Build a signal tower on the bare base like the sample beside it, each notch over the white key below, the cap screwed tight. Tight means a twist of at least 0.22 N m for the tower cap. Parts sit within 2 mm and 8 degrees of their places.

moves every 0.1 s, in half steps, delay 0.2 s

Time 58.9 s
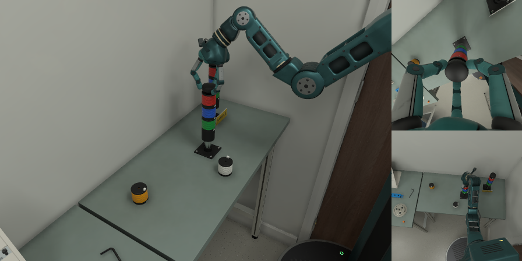C535 R511611478488599500599512493043t500470652i526515652m474515652e584593450

R500502500502502499500m515489493
Rm515489493
R501502502500500500500m515489493
R501502502500496500500t500506498i492496497m508494497
R501502502501488497500t500501500i500500501m500500501
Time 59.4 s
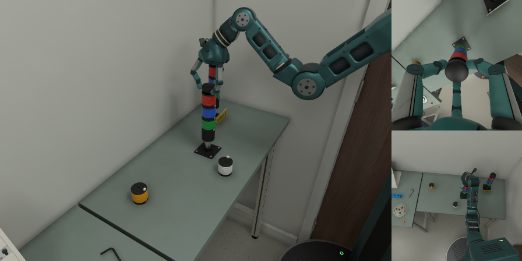C535 R511611478488599501599512490043t500470652i526515652m474515652e583594449

R500502500500478496500t500499500i501500500m499500500
R500500500502468495500t500499500i501501500m499501500
R498500501501458493500t500498499i502501499m498501499
R498498501503448492500t500498500i502501500m498501500
R497496499503440492500t500491500i508504500m493504500
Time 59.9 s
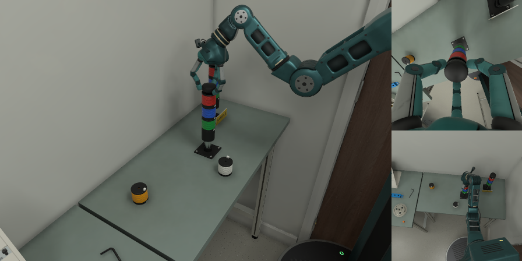C535 R512611478491600500599509510047t500468652i527516652m472516652e582592451

R499496498504432489500t500487500i512507500m488507500
R506498504502444490500i511506500m490506500
R517498512500474496500
R520500530499494498500t500498500
R513500552
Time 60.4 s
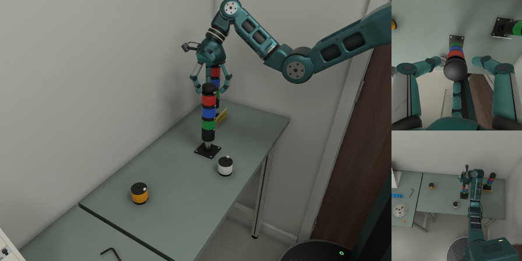C535 R513611479500600500582500558074t500454652i539522652m461523652e577584458

R516498559
R537500555t500505500
R556500532t500509500i500500501
R570500496t500511500
R562500459t500509499
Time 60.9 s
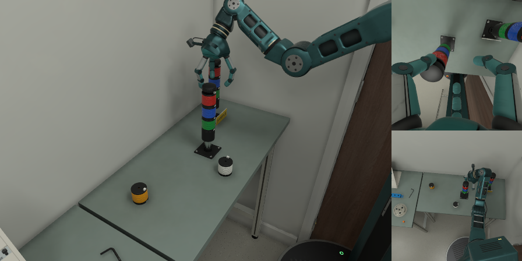C535 R517611491499600500582500557080t500446653i540523652m460523652e579582464

R537500432t500503500
R498498429t500499500
R461502446t500497501
R442504478t500495501
R436504510t500493501
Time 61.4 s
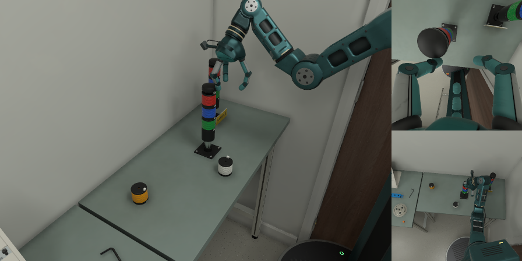C535 R525610478500600500581500558071t500460652i540523653m460523652e584590458

R447500542t500494501
R471502562t500499500
R504500565t500501499
R537498555t500504499
R558498531t500507499
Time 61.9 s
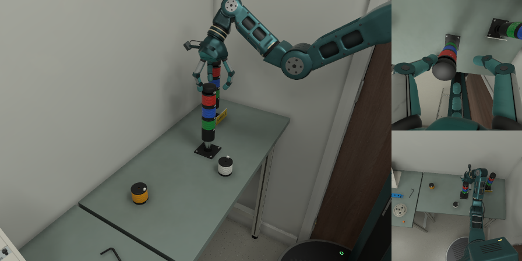C535 R514611485501600500581500559079t500448653i540523653m460523652e577582461

R568498497t500511499
R561498460t500510499
R537498432
R500500428
R463504445t500497501
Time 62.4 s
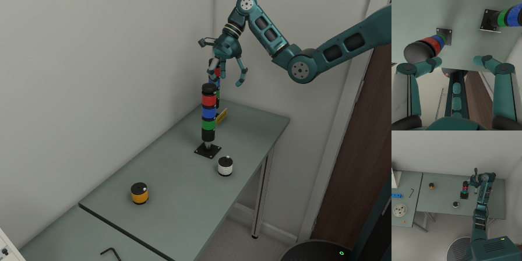C535 R527610488500600500582500557072t500458651i540523653m460523652e584587463

R444504477t500495501
R437502512t500492502
R447500542t500494501
R471502562t500499500
R505500567
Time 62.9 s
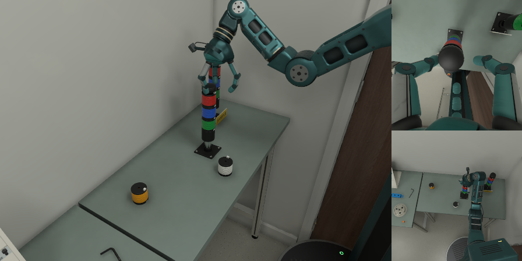C535 R516610480501600500581500559078t500450653i540523653m460523652e578584459

R538498557t500504500
R557498529t500507500
R567500495t500510500
R559500475t500509499
R534500474
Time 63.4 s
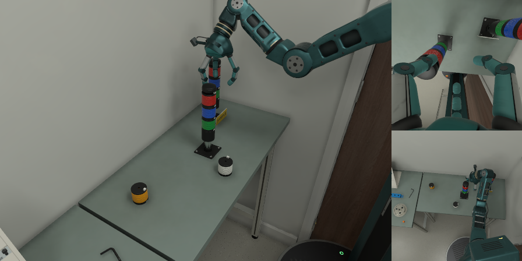C535 R523611492499600500583500557075t500455653i540523653m460523652e583585464

R508498485
Rt500497500
R496504506
Rt500495501
R501500497t500494501
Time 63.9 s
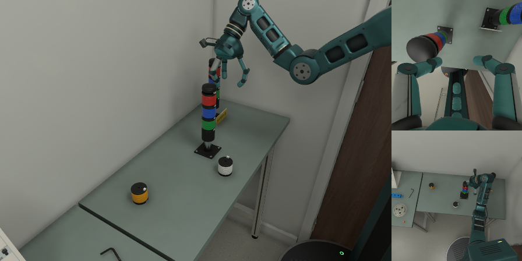C535 R527610488500600500581500558072t500458652i540523653m460523652e585588462

R503500470t500495501
R499500445t500495501
R476502440t500493501
R451502456t500490501
R434500489t500489501
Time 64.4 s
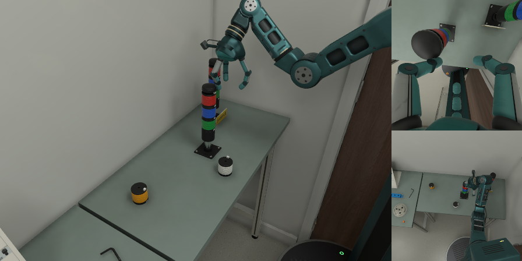C535 R527610480500600500581500558072t500459652i540523653m460523652e584590458

R433500523t500491501
R456502551t500497500
R487502563t500501500
R522498556t500505499
R548496538t500507499
